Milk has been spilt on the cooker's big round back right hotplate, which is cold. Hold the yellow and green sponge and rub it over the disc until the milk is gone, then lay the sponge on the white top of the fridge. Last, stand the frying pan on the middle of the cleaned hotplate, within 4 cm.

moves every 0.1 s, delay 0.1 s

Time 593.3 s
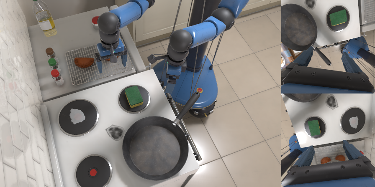C561 R469728406496599489408492463094e503700479 L527728388491599493510508599094e583700446

hold
R502499500499500499500 L503500503499500501500
R504497500496500499500 L507500508497500502500
R507495499493500497500 L515502515495500504500
R510493498489499495500 L522503523492500507500
R513491498486499494500 L528503529490500509500
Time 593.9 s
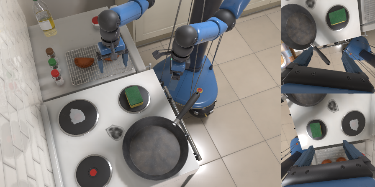C561 R471726405500598479407492463094e503703482 L533729394485598485509516598094e591710454

R515489499484500493500 L531503533489500510500
R515488498484500492500 L532504534489499510500
R515489498485499492500 L531504534490499510500
R514489498485499492500 L530504533492500508500
R514489497484499492500 L529504531494500505500
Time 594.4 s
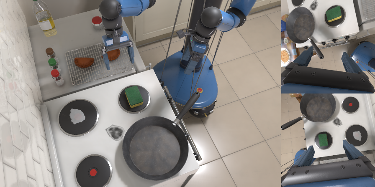C561 R479721404512588454407494464094e504709490 L549731411469589468504535594094e609724474

R515488497486499492500 L523503525496500503500
R517487499489500492500 L516503517
R515488499492501493500 L509502509
R512491499496502496500
R508495500498501498500
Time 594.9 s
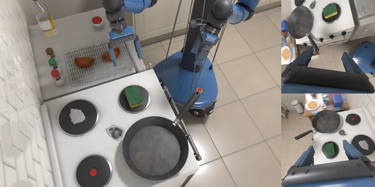C561 R487714403523574437406499465094e506714498 L558732421465586464503540592094e623728489

hold
hold
hold
hold
R500501500 L500501500
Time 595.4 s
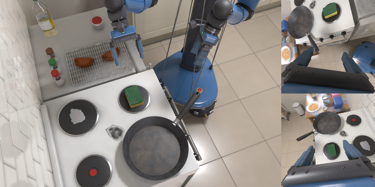C561 R488713403523573436406500466094e507715498 L558732420465587464503539592094e623728488

R500505500e500505499 L500505500e500505500
R500510500e500511499 L500510500e500511500
R500515500e499516499 L500515500e499517499
R500519500e500519499 L500519500e500520500
R500524500e501522501 L500524500e502521502
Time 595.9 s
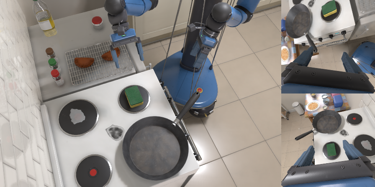C561 R488719403523573436406500466094e507719498 L558738420465587464503539592094e623732488

R500526500e501522502 L500526500e503521503
R500523500e500521501 L501523501e501521501
R500521500e500521500 L501521501e501521501
R500519500e500520499 L500520500e500521500
R500519500e500520500 L500520500e499520499
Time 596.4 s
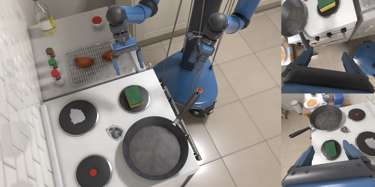C561 R488732403523573436406500466094e508731499 L558751420465587464503539592094e624744489

R500520500e500520500 L500520500e500520500
R500520501e500520500 L500519500e500520500
R500520501e500520500 L500520500e500520500
R500519500e500520499 L500519500e500520500
R501520500e500520500 L500520501e500520500
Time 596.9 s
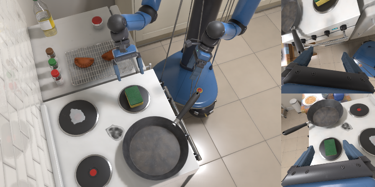C561 R488743403523573436406500466094e508742499 L558762420465587464503539592094e624755489

R501519500e500520499 L500519500e499520499
R500519500e500520499 L500519500e499520499
R500519500e499520499 L500519500e500520500
R500520500e500520500 L500521501e500520500
R500521501e500520500 L500521500e500520500
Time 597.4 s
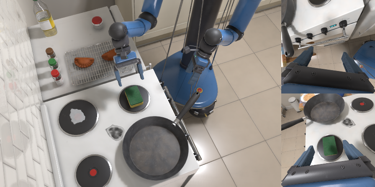C561 R488755403523573436406500466094e508756499 L558774420465587464503539592094e624768489

R500520501e500520500 L500520500e500520500
R500519500e500520499 L500518500e500520500
R500519500e500520499 L500519500e500520500
R500518500e499519499 L500518500e499520499
R500513500e498518497 L500514500e497520497
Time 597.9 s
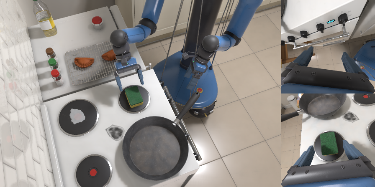C561 R488765403523573436406500466094e508765499 L558784420465587464503539592094e624777489

R500508500e498512497 L500508500e497514497
hold
hold
L501500501
L501501501
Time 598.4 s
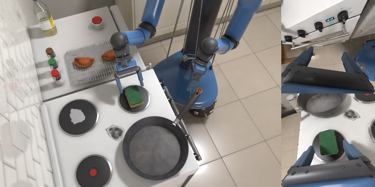C561 R488768403523573436406500466094e507770498 L558787420465587464503539592094e623783488

hold
R500501500
R502505497
R503510494
R504514490
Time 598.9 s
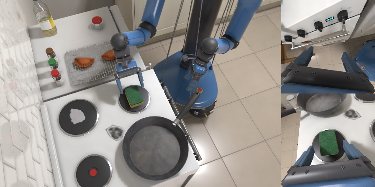C561 R489770402523573436406500466094e508770498 L558787420465587464503539592094e623783489

R505516487501500499462
R505513489
R503508492
R502504497
hold
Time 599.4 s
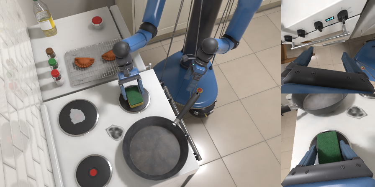C561 R491776397524574437406501466069e509770497 L558787420465587464503539592094e623783489

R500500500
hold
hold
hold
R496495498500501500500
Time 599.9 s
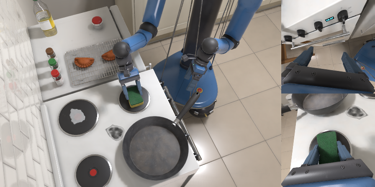C561 R491776397524573436406501466057e509770497 L558787420465587464503539592094e623783489

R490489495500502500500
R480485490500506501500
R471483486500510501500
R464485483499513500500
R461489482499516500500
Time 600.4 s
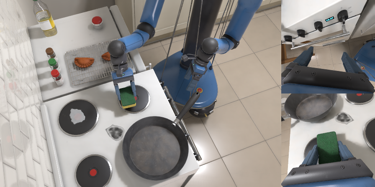C561 R480769391516573434403500476064e505766492 L558787420465587464503539592094e623783489

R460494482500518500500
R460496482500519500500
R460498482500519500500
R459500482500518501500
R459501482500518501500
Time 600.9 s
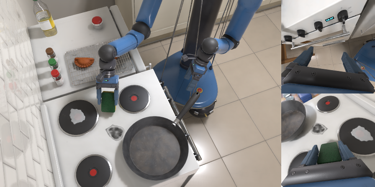C561 R456767380492574433401501513067e498756483 L558787420465587464503539592094e623783489

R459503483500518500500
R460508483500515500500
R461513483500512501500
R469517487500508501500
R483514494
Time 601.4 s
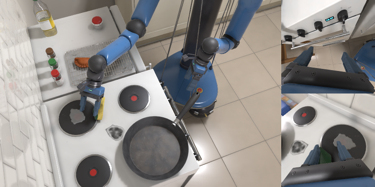C561 R436771371476573437407501537056e491743475 L558787420465587464503540592094e623783489

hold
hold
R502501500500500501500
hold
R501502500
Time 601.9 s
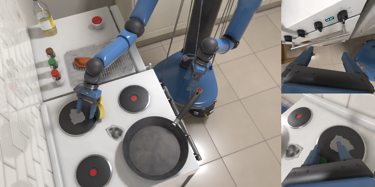C561 R435772371475573437407501538056e491743475 L558787421465587464503539592094e623783489

R500500500500500500503
R501498500500499500500
R503496501500498500511
R506492502500496500500
R509487503500495501512
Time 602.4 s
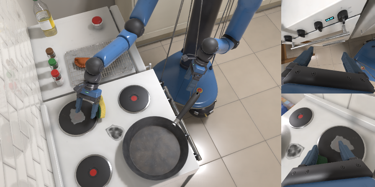C561 R436770371477573436406501535067e491743475 L558787420465587464503539592094e623783489

R512482503500494501500
R515477504500493500511
R515474504500493500500
R514476504500493500504
R510481503500495500500
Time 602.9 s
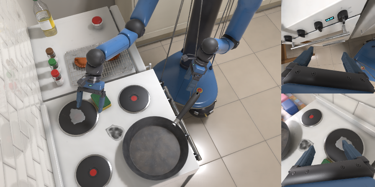C561 R443758373484573434403500524094e492744476 L558787420465587464503539592094e623783489

R506487502500497500500
R503494501500498500500
R501498501
hold
hold
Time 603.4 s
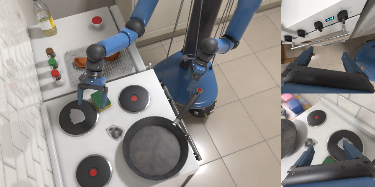C561 R445755374486573433402500520094e491744476 L558787420465587464503539592094e623783489

R500501503500497500500
R500502507500494500500
R500504512500489500500
R501506517500485500500
R500508520500483500500
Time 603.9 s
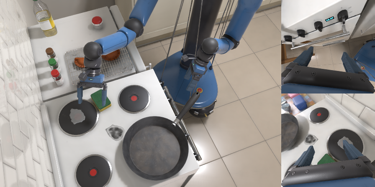C561 R445756378494573432400500508094e490745478 L558787420465587464503539592094e623783489

R500509521500482499500
R501509521500481499500
R501510521500481500500
R502511521500481500500
R502513521500481500500
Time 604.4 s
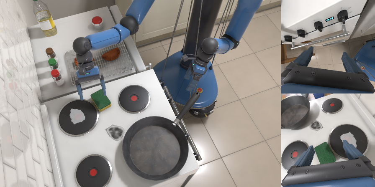C561 R445762389518573434404500474094e484747484 L558787420465587464503539592094e623783489

R503515519500482500500
R505517515500484500500
R507521507500487500500
R508523500501492500500
R509521494501496500500
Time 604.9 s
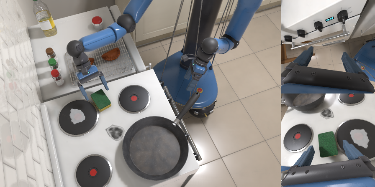C561 R448772397536573442415500447094e480747487 L558787420465587464503539592094e623783489

R509517491500499500462
R506512491
R504507495
R501502498
hold
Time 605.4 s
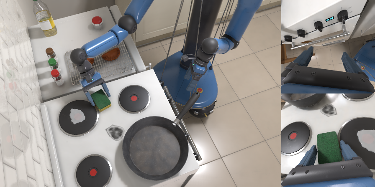C561 R451779393537573443416500445069e482747485 L558787420465587464503539592094e623783489

R500500500
hold
hold
hold
R500497500
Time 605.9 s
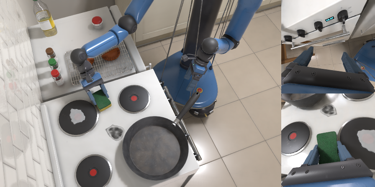C561 R451779393537573443416500445057e482747485 L558787420465587464503539592094e623783489

R500493499500501500500
R498487497500504500500
R496483495500508500500
R494485491500512500500
R491489488500516500500
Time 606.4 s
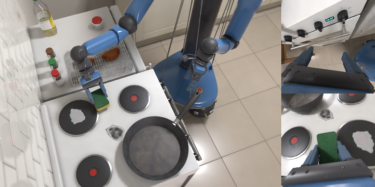C561 R450773391532573440412500453057e482747485 L558787420465587464503539592094e623783489

R489493485500518500500
R488495484500519500500
R488497485500519500500
R488498485500519500500
R487500485500519500500
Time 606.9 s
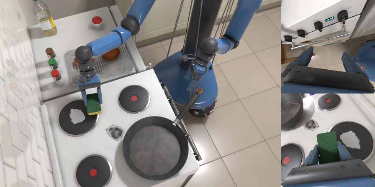C561 R444770383510573433401500485057e485747483 L558787420465587464503539592094e623783489

R487500485500519501500
R488501485499518501500
R488501486499518500500
R488504486500518500500
R487506486500518501500
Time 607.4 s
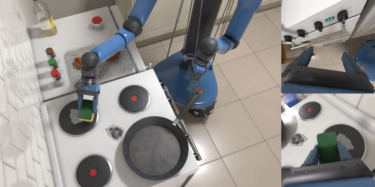C561 R436771374484573434403500524057e489744478 L558787420465587464503539592094e623783489

R490509488500514501500
R492511491500509500500
R495511495
R498507498500502500500
R500504500
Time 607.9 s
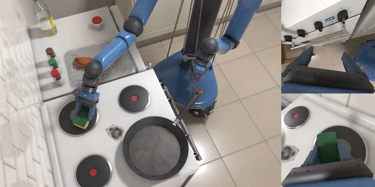C561 R432776370474573437408500538057e490740474 L558787420465587464503539592094e623783489

hold
hold
hold
R490503496
R480505493
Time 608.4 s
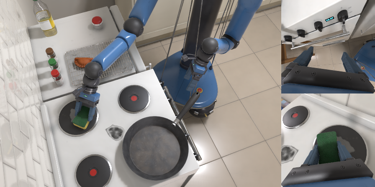C561 R432777369474573437408500539057e490740474 L558787420465587464503539592094e623783489

R471504499
R467504507
R466503516
R472503522
R489503522
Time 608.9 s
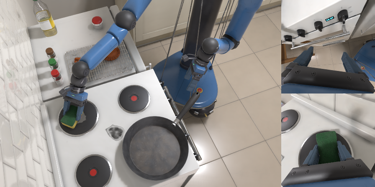C561 R417777372474573437408500538057e481727472 L558787420465587464503539592094e623783489

R506503521
R520503513
R530503502
R535503490
R533503482
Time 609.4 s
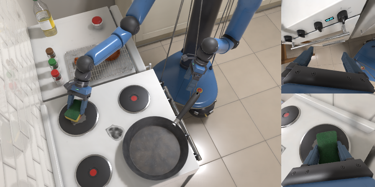C561 R425777377473573437408500539057e487744479 L558787421465587464503540592094e623783489

R519503477
R501503475
R484502484
R471502497
R466502509
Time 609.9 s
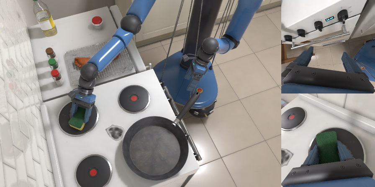C561 R426777368474573437408500538057e486734472 L559787420465587464502539592094e623783489

R468502517
R479503522
R494502524
R509503519
R524503509
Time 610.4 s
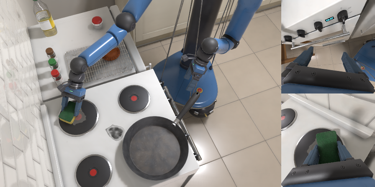C561 R417777378474573437408500539057e482738478 L558787420465587464503539592094e623783488

R533502498
R535502488
R527503480
R513503474
R497502477
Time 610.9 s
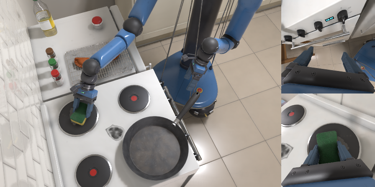C561 R430778373473573437408500539057e489743477 L558787421465587464503540592094e623783489

R480502488
R469502501
R466502512
R470502519
R479502523
